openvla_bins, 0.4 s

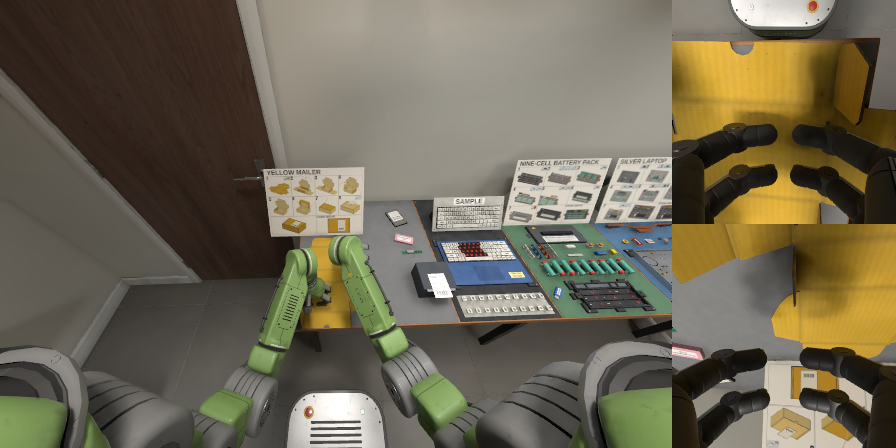R 56 108 834, 12 15 98, -99 2 12, 24, tips 19 -20 130, 18 20 130, -18 20 130, -18 -20 131. L -73 273 801, 9 66 75, -100 6 6, 10, tips 18 13 131, 18 -13 130, -18 -13 130, -18 13 130. Base. Camera 811, 0 -66 -75

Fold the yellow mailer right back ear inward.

127 152 154 129 127 127 48 128 128 128 128 128 128 128 128 128 128 128 128 127 143 141 128 127 127 22 128 128 128 128 128 128 128 128 128 128 128 128 128 128 128
